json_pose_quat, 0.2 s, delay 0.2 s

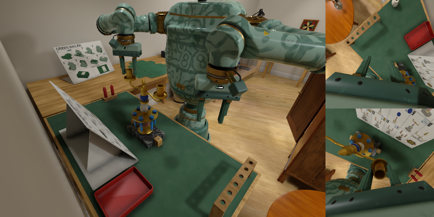R 395 -104 299, 0 0 -100, 63 -77 0, 39. L 402 319 282, 0 0 -100, 64 -77 0, 50. Base. Camera 756 485 546, -59 -60 -54, -73 69 3
{"right": {"position": [0.395, -0.104, 0.299], "rotation": [0.001, 0.942, 0.336, -0.002], "gripper": 0.039}, "left": {"position": [0.402, 0.319, 0.282], "rotation": [0.000, 0.940, 0.340, 0.000], "gripper": 0.050}, "base": [0.000, 0.000, 0.000]}

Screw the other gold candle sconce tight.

{"right": {"rotation": [0.001, 0.757, 0.653, -0.002], "gripper": 0.040}, "left": {"position": [0.402, 0.318, 0.282]}}
